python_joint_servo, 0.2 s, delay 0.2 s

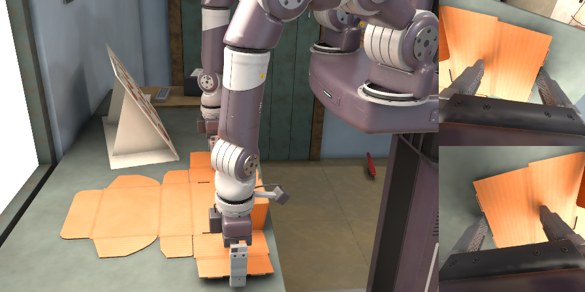R joints -8 50 28 98 36 5 -30, 392 -132 17, -1 5 -100, -2 100 5, 94. L joints 24 50 27 96 20 8 -42, 381 319 21, 0 -5 -100, -3 100 -5, 94. Torso joints 784. Base. Camera 448 990 574, -6 -90 -42, -100 6 -1
right.servo_j([-0.137, 0.865, 0.496, 1.717, 0.630, 0.082, -0.516])
right.gripper.move(0.094)
left.servo_j([0.418, 0.876, 0.472, 1.682, 0.346, 0.142, -0.732])
left.gripper.move(0.094)
torso.move(0.784)
base.move(0.000, 0.000, 0.000)

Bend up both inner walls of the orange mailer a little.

right.servo_j([-0.218, 0.873, 0.236, 1.935, 0.473, 0.106, -0.277])
left.servo_j([0.342, 0.754, 0.438, 1.815, 0.314, 0.158, -0.622])
